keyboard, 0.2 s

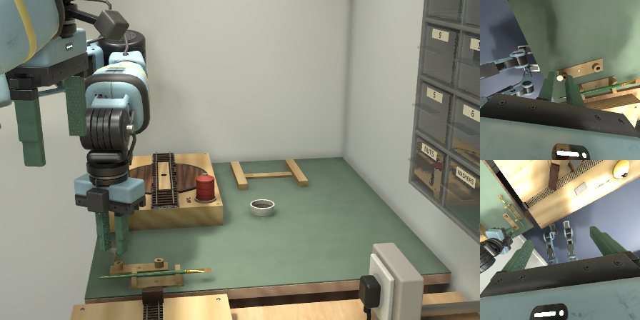R -212 197 682, 0 100 0, -13 0 -99, 110. L -222 470 968, 0 100 1, 92 1 -38, 23. Base. Camera 1316, 0 31 95, 100 0 0

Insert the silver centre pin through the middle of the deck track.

L> x14
